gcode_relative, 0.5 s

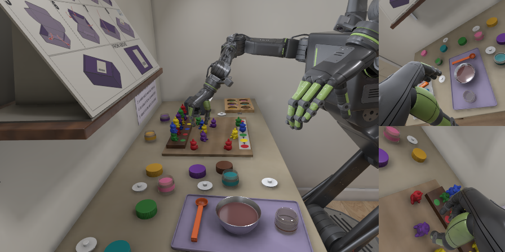R 551 -107 91, 0 0 -100, 98 20 0, 22, tips 15 21 125, 15 72 125, 7 43 74, -10 40 66, -21 39 60. L 397 400 273, 0 0 -100, -100 0 0, 96, tips 15 12 123, 21 -106 124, 4 -106 125, -13 -107 122, -28 -104 102. Base. Camera 714 834 458, -12 -92 -37, -99 15 -6

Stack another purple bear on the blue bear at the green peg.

T1 G91 G1 X-8.4 Y4.2 Z-7.4 A0.4 B-0.1 C-1.7 S21.7
T2 G91 G1 X0.0 Y-0.4 Z0.2
